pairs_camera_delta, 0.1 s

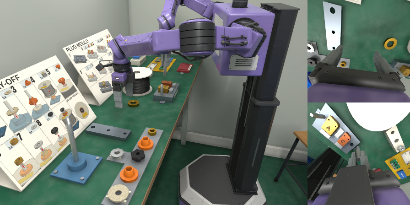R 61 -202 1253, 0 87 48, -67 -36 65, 15. L -119 -16 968, 1 88 48, 30 -46 84, 94. Base. Camera 553, -1 -88 -48

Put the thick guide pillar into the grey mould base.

R: position x=+18 y=+29 z=-11 rotation rx=-0.4 ry=+0.1 rz=-0.3 grip=-15 | L: position x=+0 y=+0 z=+0 | base forward=+0 left=+0 turn_left=+0.0
